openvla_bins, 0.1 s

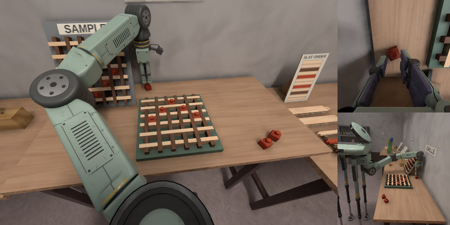R -109 -173 633, 0 68 73, 12 73 -68, 27. Base. Head -7 47. Camera 416, 0 -68 -73

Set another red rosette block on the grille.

128 129 130 128 128 128 58 128 128 128 128 128
